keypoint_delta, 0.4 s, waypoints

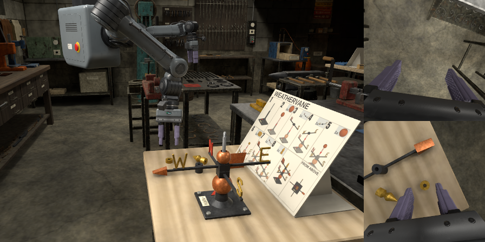R -47 399 1006, -3 96 -29, -100 0 10, 47. L 72 185 1871, 7 100 -3, 28 -5 -96, 94. Base. Camera 480, 0 30 95, 100 -1 0

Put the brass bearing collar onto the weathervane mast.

R502564491499499501499499501 L500500500 B500500500
